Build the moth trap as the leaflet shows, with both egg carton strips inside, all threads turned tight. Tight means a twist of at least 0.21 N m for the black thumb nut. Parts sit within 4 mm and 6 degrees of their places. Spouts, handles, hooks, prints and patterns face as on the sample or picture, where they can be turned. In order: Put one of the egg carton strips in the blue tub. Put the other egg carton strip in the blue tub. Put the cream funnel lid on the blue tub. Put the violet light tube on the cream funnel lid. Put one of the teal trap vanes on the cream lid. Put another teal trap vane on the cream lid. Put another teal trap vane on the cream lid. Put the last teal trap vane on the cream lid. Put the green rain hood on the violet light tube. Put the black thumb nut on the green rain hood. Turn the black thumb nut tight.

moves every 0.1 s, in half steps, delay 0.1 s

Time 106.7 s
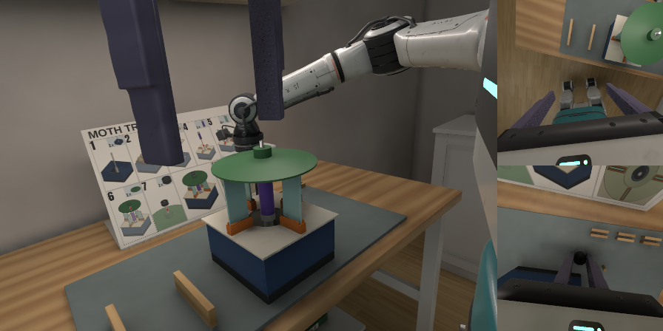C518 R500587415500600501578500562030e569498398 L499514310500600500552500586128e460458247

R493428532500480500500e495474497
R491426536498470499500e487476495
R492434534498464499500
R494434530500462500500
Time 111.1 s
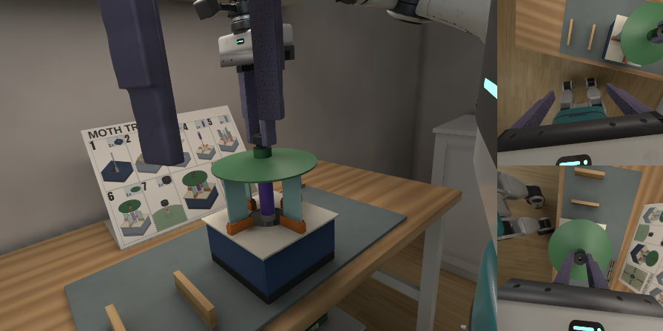C518 R506532377500600500438499579030e578478395 L499513310500600500552500586128e460458247

R500504500500544500500
R500504500500588500500
R500504500500606500500e502488496
R500504500500608500500
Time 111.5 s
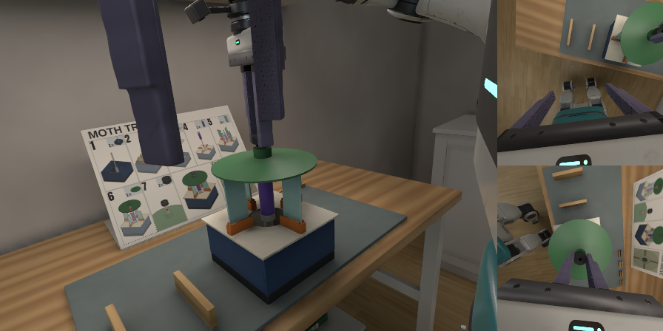C518 R506532377500600500466500594029e578477395 L499513310500600500552500586128e460458247

R500504500500610500500
R500504500500610500500
R500504500500608500500e503486495
R500504500500608500500
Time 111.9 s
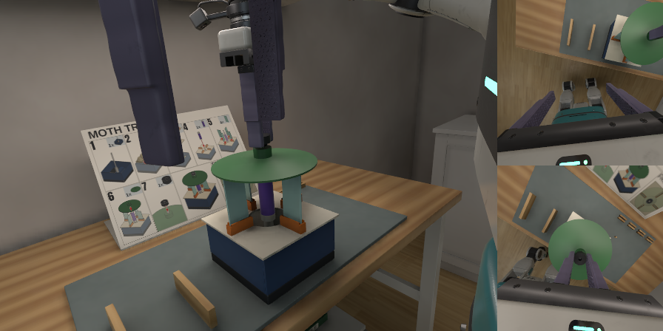C518 R506532377500600500553500585029e578475394 L499514310500600500552500586128e460458247

R500504500500610500500
R500504500500610500500
R500504500500608500500e504484493
R500504500500608500500
